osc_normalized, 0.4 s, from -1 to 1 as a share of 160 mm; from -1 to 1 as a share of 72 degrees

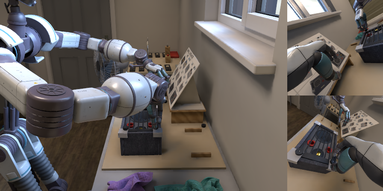R 633 -87 1022, 2 3 -100, 22 98 3, 29, tips 21 33 153, 34 83 155, 9 82 154. L 680 356 1034, 32 -35 -88, -58 67 -47, 58, tips 22 -18 153, 34 -97 155, 9 -97 155. Base. Camera 607 -1193 1588, -2 93 -37, 100 1 -3

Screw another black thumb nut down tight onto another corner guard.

[0.003, 0.002, 0.002, -0.002, 0.005, 0.529, 0.51, 0.000, 0.000, 0.000, 0.000, 0.000, 0.000, 0.000, 0.000, 0.000, 0.000, 0.000, 0.000, 0.000, 0.000, 0.000, 0.02, 0.000, 0.000, 0.000, 0.000, 0.000, 0.000, 0.000, 0.000, 0.000, 0.000, 0.000, 0.000]
